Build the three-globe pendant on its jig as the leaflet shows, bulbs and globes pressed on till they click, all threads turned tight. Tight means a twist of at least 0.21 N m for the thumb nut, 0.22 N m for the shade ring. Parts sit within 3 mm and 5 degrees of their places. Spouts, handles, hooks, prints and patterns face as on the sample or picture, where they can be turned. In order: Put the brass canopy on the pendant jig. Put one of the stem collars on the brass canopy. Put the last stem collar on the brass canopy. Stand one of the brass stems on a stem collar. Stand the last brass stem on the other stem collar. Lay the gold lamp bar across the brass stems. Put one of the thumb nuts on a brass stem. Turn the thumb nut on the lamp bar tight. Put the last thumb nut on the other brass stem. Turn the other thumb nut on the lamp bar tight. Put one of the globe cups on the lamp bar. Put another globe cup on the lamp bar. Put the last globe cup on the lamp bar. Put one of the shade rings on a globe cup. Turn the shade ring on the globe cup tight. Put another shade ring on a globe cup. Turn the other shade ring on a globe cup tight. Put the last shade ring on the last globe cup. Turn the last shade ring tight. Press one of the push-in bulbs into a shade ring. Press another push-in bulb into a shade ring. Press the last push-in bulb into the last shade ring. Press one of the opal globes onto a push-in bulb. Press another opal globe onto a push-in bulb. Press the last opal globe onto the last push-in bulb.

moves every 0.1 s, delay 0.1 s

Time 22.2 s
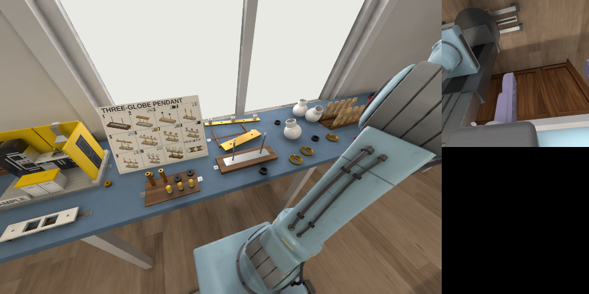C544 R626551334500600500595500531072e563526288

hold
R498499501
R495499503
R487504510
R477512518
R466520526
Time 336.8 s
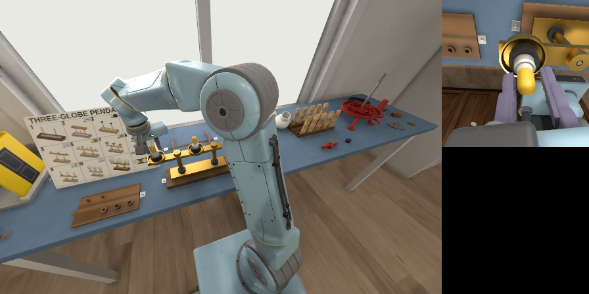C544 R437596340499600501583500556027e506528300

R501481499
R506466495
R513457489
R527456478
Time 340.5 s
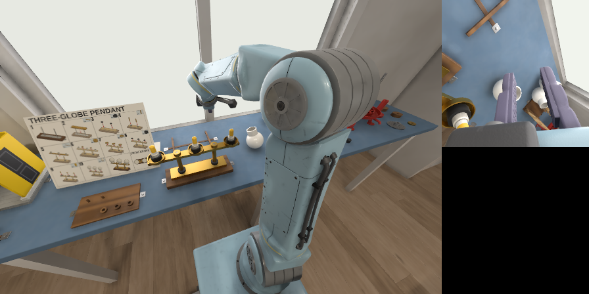C544 R492583393502578562489439578027e528522292

R530509535511477483500
R529509532510477483500
R529510528510477483500
R528511524510477483500
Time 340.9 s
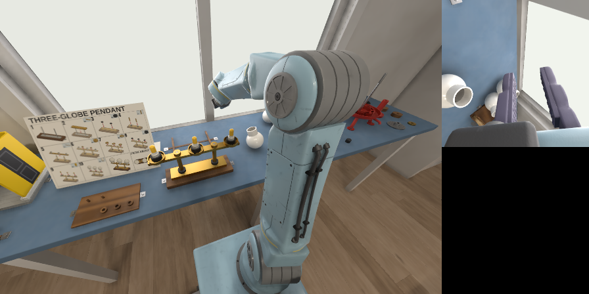C544 R505587408497568573449436557027e531524299

R527512521510478483500
R526512518510479483500
R525512514510479483500
R523511510509479484500
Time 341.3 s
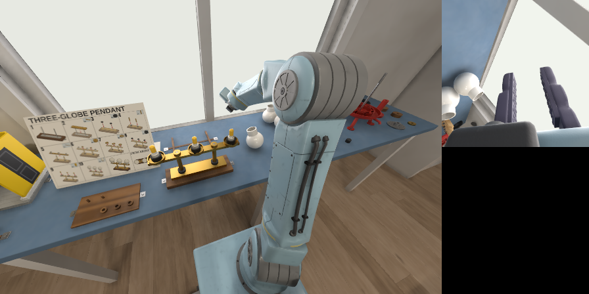C544 R517593416488559580419448526027e536526304

R522513507509479485500e516505511
R521513505509480485500e516505510
R520512502509481486500e515505509
R518512499509482487500e514505508
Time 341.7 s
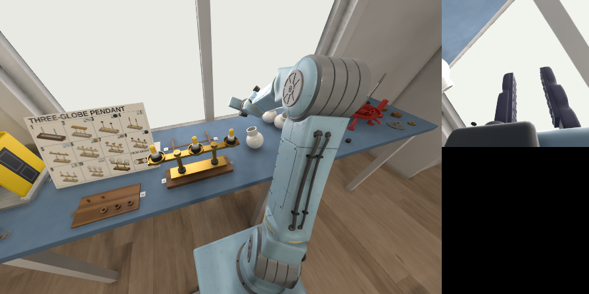C544 R526598419476552582406468493027e543528309

R518512497508483488500e514505507
R516511496508484489500e514505506
R514510494508485490500e514505506
R512510493508486491500
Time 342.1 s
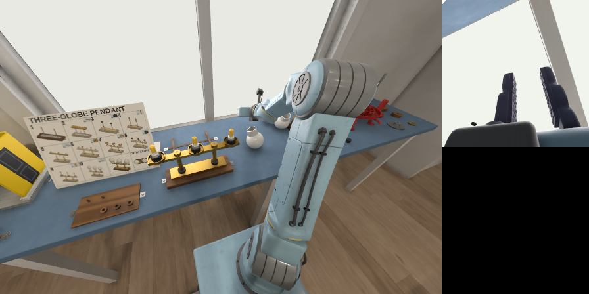C544 R534603418464547581407488466027e549530312

R511509492507487492500
R510508492507488493500
R509508492506489494500
R508507492505491495500
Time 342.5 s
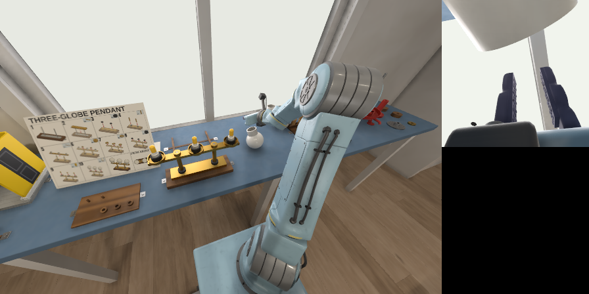C544 R538607414455543578415503448027e553532313

R507505492505492495500
R505504494504493496500
R504504495503495497500
R503503496503496498500
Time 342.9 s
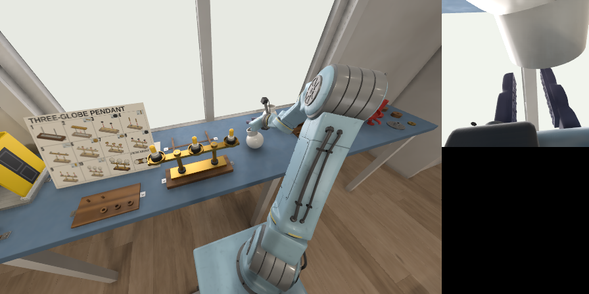C544 R541609411449542575422513439027e556533314

R502501497
R501501499501499500500
R500500500
hold
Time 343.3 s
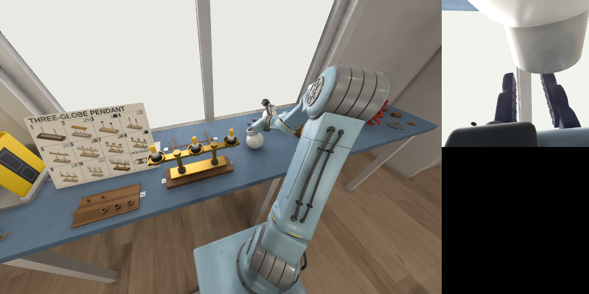C544 R542610410447540574424516437027e557533314

hold
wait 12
R500501500e504498502
Re506494505
Re506491508
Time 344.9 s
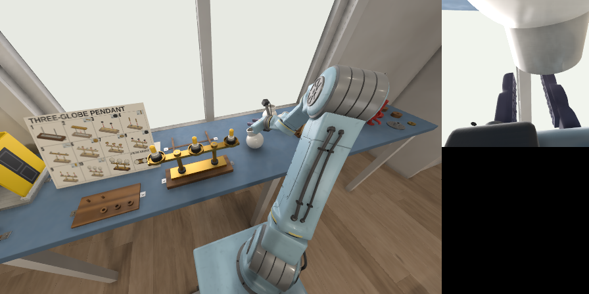C544 R542611410447540574424516437027e558533315

Re505490510
Re505490511
R500500500e505490510
Re504492508
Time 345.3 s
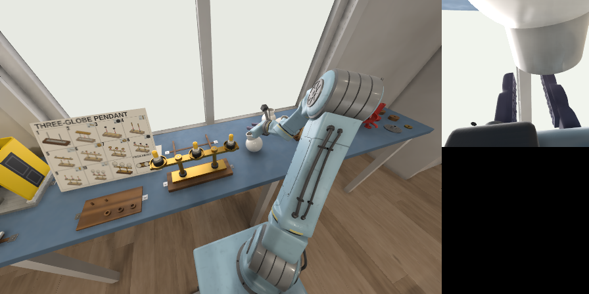C544 R542618410447540574424515437027e560536319

R500499500e503494506
Re502496504
hold
hold
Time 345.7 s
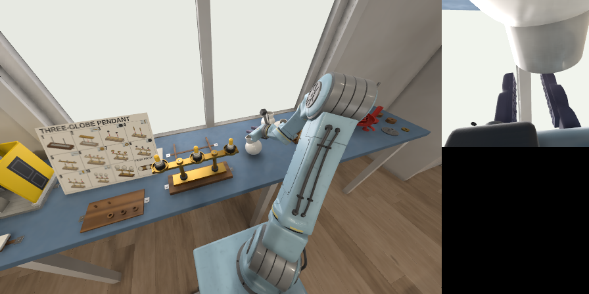C544 R542622410447541574424516437027e561538321

hold
hold
R500495498500496497500
R499491494501490493500
R497491485503479486500e493494494
